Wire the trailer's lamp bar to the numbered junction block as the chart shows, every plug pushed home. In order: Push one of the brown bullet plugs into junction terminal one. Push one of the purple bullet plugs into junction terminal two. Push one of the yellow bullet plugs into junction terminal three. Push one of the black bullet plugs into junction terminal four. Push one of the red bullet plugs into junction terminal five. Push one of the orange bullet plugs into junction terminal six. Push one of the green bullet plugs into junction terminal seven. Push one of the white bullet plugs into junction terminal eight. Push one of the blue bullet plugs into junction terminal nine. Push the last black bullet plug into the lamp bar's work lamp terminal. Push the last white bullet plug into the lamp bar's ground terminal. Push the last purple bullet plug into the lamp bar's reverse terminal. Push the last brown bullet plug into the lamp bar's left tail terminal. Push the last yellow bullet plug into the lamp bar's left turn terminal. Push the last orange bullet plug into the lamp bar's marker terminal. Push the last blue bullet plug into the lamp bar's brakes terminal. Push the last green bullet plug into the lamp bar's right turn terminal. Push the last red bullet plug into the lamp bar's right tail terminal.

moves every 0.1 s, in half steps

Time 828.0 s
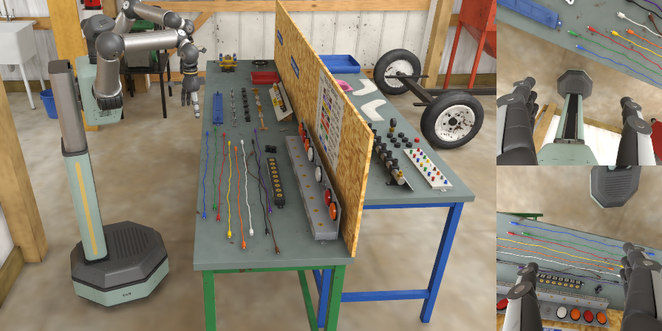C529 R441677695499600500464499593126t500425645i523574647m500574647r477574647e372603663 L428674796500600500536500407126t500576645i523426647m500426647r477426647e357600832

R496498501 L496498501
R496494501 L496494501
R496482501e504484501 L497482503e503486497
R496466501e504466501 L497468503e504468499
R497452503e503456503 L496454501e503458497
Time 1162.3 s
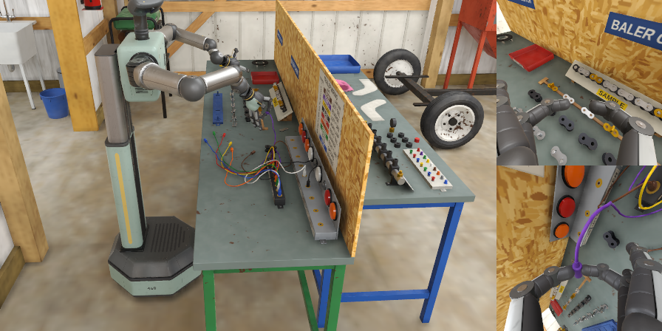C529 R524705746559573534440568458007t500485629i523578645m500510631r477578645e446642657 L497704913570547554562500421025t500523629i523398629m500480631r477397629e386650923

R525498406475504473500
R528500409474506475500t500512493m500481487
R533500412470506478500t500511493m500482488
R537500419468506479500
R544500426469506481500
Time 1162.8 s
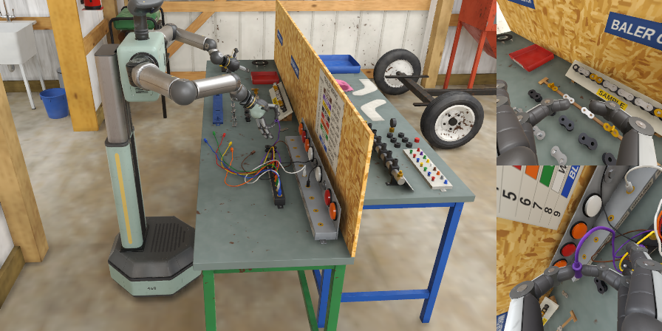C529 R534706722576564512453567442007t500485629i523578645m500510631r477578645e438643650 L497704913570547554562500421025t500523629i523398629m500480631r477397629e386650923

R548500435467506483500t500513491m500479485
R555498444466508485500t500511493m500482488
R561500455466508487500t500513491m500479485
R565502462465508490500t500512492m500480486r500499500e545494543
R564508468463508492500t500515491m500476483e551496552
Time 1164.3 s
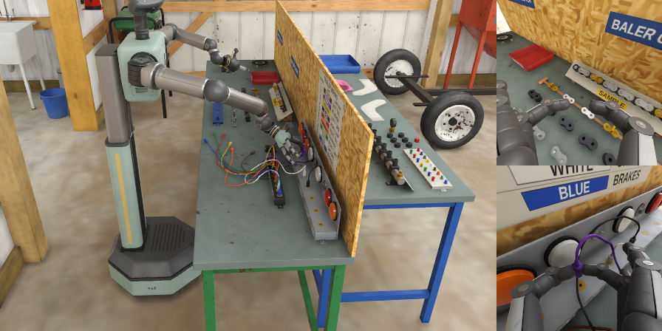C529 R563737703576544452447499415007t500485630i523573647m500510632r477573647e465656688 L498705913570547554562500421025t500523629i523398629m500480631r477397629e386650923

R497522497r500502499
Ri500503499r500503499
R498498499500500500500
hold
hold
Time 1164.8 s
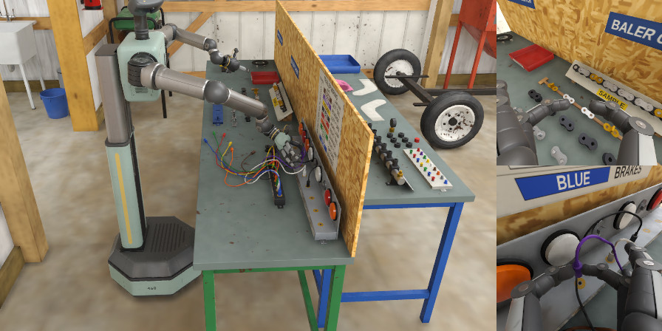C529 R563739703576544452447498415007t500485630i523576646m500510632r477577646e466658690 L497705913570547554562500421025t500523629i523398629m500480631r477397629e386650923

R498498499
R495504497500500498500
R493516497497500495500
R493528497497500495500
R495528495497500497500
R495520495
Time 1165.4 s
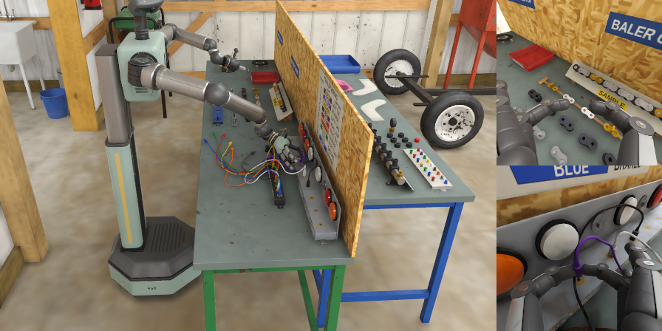C529 R562744703577541451447498415007t500485630i523576646m500510632r477577646e466661692 L497705913570547554562500421025t500523629i523398629m500480631r477397629e386650923

R498510499
R500506502
R505502511
R508500519
R511500520
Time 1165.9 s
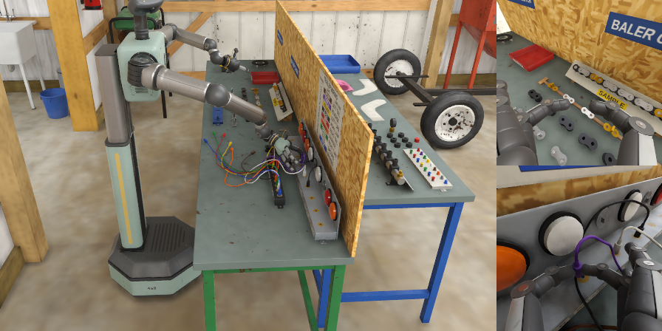C529 R563745705577541451447498415007t500485630i523576646m500510632r477577646e466663695 L497705913570547554562500421025t500523629i523398629m500480631r477397629e386650923

R508498517
R504496507t500514491i500502499m500477484r500500499
R500494498t500517489m500474480
R493486489t500519487m500471477
R490476484m500470476r500499501
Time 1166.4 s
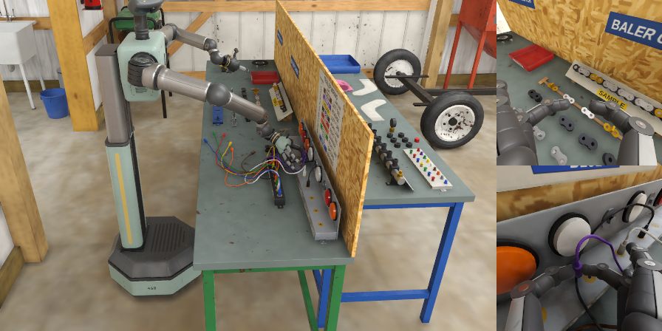C529 R564744707577540451447498415007t500485630i523578645m500510632r477577645e467663696 L497705913570547554562500421025t500523629i523398629m500480631r477397629e386650923

R487474480t500516489i500497501m500474481r500497502
R487476480t500513492m500478486
R490480486i500499501m500479485r500499500
R494490493i500501500r500501499
R497496497
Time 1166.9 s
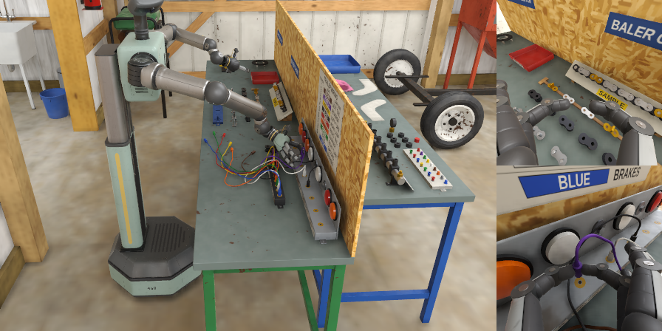C529 R562739703577540451447498415007t500485630i523576646m500510632r477575646e466659691 L497704913570547554562500421025t500523629i523398629m500480631r477397629e386650923

hold
hold
R499514496502500500500
R499528494
R497530497
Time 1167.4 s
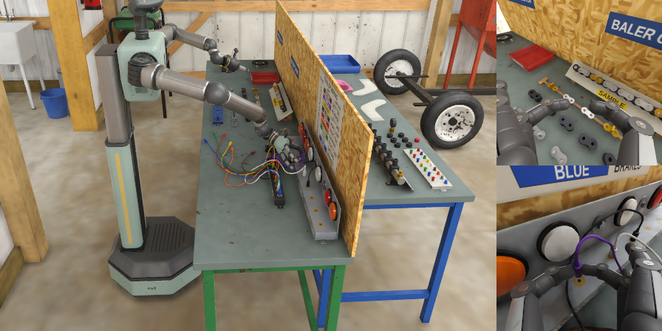C529 R562743703577541451447499415007t500485630i523577646m500510632r477577645e466660691 L497705913570547554562500421025t500523629i523398629m500480631r477397629e386650923

R498526499
R498520499
R498516499
R497512497
R497510497t500515491i500501499m500477484r500501500
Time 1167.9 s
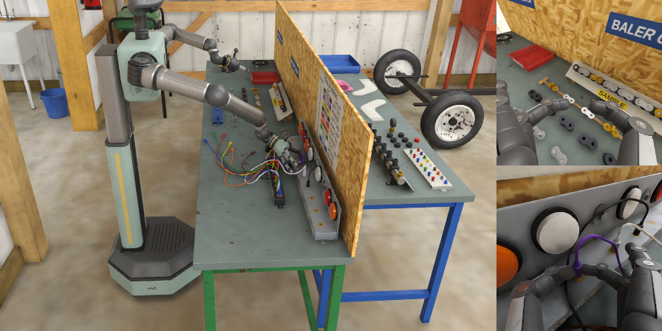C529 R562747703577541451447499415007t500485630i523577646m500510632r477577645e466663694 L497705913570547554562500421025t500523629i523398629m500480631r477397629e386649923

R497510497t500517489m500474480
R497512497t500519487m500471476
R498512499500498498500t500521484m500468472
R498510499t500523482m500466468
Rt500525480m500464464
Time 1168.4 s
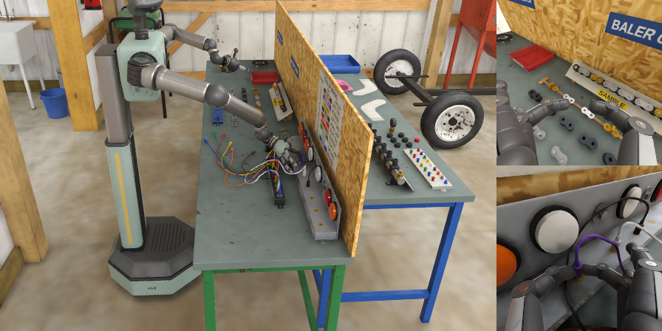C529 R562747703577541451447499415007t500485630i523577645m500510632r477579645e466664694 L497705913570547554562500421025t500523629i523398629m500480631r477397629e386650923

hold
hold
hold
R496512499
R496514499
R496516499
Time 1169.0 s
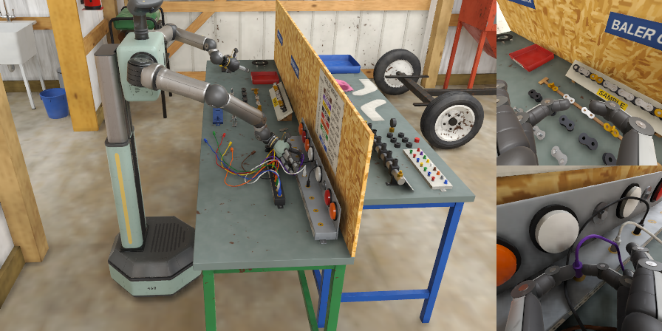C529 R562748703577541451447499415007t500486630i523577645m500510632r477579645e466664694 L497705913570547554562500421025t500523629i523398629m500480631r477397629e386650923

R496518499
R496520499
hold
R496522499
hold
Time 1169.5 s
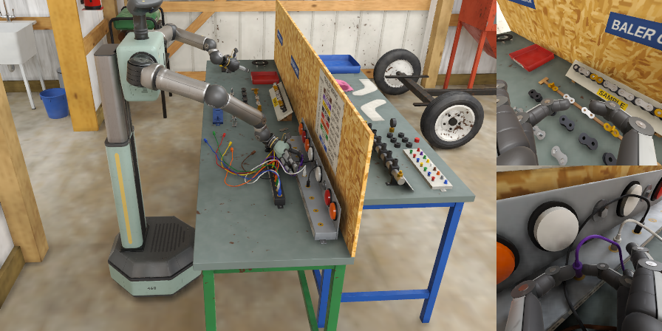C529 R562749703577541451447499415007t500486630i523577645m500510632r477579645e466665695 L497705913570547554562500421025t500523629i523398629m500480631r477397629e386650923

hold
hold
hold
hold
R496510499t500522483i500503499m500466469r500501499
R496506499t500511492i500512494m500480484r500511494
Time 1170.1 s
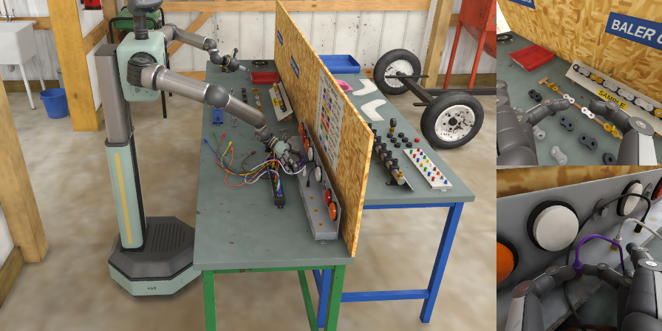C529 R562749703577541451447499415007t500486630i523578645m500510632r477579644e466665695 L497705913570547554562500421025t500523629i523398629m500480631r477397629e386650923

R498504499t500497499i500517490m500502496r500519489
R498500499t500492499i500518489m500510498r500515491
Rt500491500i500515489m500512499r500513491
Rt500492500m500511500r500508493
R495498497t500497500i500504496m500504500
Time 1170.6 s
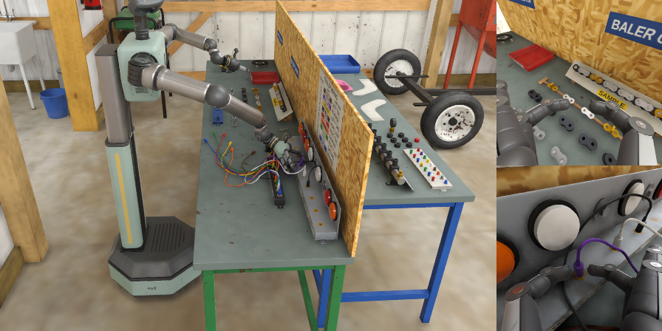C529 R562749703577541451447499415025t500478629i523599632m500521630r477600631e466664694 L497705913570547554562500421025t500523629i523398629m500480631r477397629e386650923

Ri500504496
Ri500504496r500504496
Rm500499501r500504496
R496496499
R483474506
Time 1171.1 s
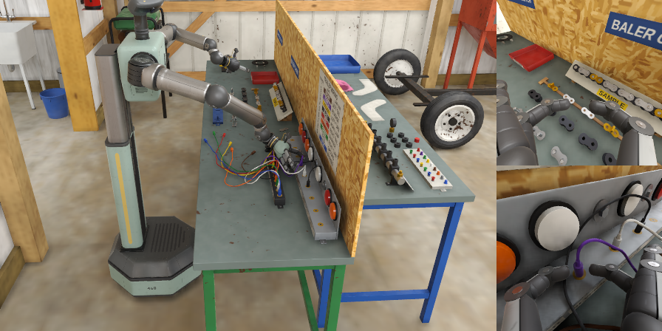C529 R562748703577541451447499415026t500477629i523598633m500521631r477598633e466664694 L497705913570547554562500421025t500523629i523398629m500480631r477397629e386650923

R468450514500500498500i500504496r500504496
R452436524504500499500
R446434531510500500500r500506494
R460434522521498501500i500504496
R479442507531498501500
